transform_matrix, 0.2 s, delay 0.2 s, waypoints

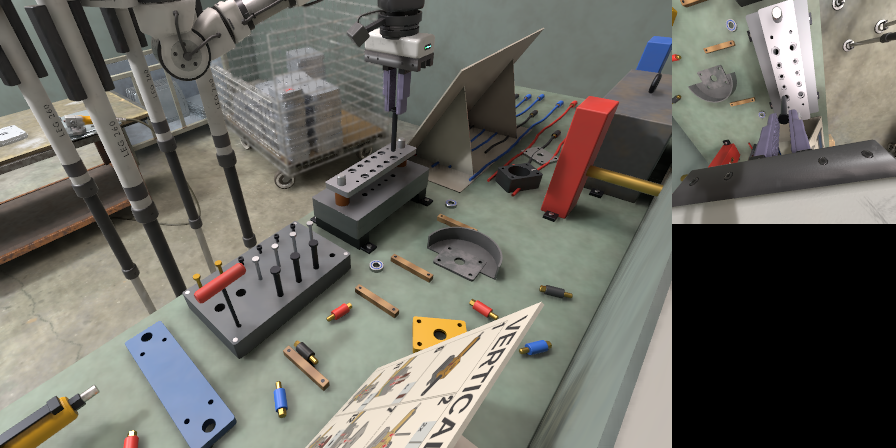R 723 43 1080, 0 0 -100, -97 25 0, 15. Base. Camera 966 -596 1343, -41 67 -62, 87 48 -5
matrix: -0.248 -0.969 0.002 0.723 -0.969 0.248 0.001 0.043 -0.001 -0.002 -1.000 1.080; gripper: 0.015
base: 0.000 0.000 0.000

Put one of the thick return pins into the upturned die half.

matrix: -0.236 -0.972 0.009 0.724 -0.972 0.236 0.005 0.062 -0.007 -0.007 -1.000 1.069; gripper: 0.010
base: 0.001 0.000 0.000
